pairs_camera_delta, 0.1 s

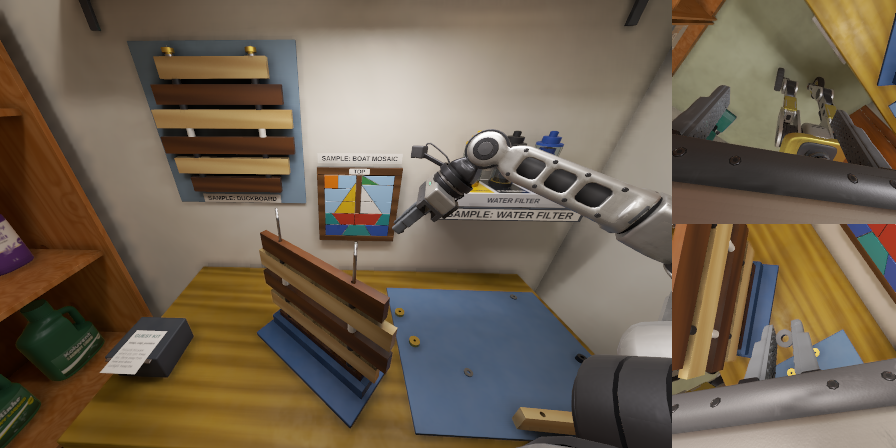R 141 2 511, -56 60 57, 35 -45 82, 17. L -340 99 98, 0 88 48, 85 -25 47, 110. Base. Head -32 29. Camera 579, 0 -88 -48

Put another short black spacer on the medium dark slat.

R: position x=-50 y=-19 z=-13 rotation rx=+0.0 ry=-3.9 rz=-2.2 grip=-17 | L: position x=+0 y=+0 z=+0 | base forward=+0 left=+0 turn_left=+0.0
